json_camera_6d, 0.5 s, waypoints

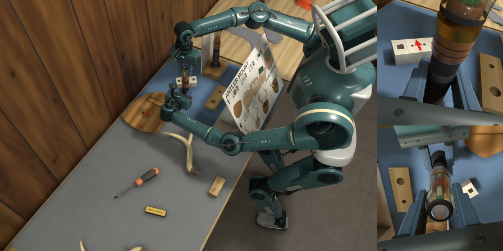R -16 -228 1364, 1 58 81, -96 -23 18, 32. L -10 -161 1470, 36 -52 77, 93 30 -23, 30. Base. Camera 1187, -1 -58 -82
{"right": {"position": [-0.016, -0.228, 1.364], "rotation": [-0.295, 0.778, -0.554, -0.955, -0.233, 0.181], "gripper": 0.032}, "left": {"position": [-0.010, -0.161, 1.470], "rotation": [0.109, -0.797, -0.593, 0.927, 0.298, -0.230], "gripper": 0.030}, "base": [0.000, 0.000, 0.000]}

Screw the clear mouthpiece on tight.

{"right": {"position": [-0.016, -0.226, 1.364], "rotation": [-0.988, 0.134, -0.080, -0.156, -0.798, 0.582], "gripper": 0.000}, "left": {"position": [-0.010, -0.161, 1.470], "rotation": [0.110, -0.797, -0.593, 0.927, 0.298, -0.229], "gripper": 0.000}, "base": [0.000, 0.000, 0.000]}
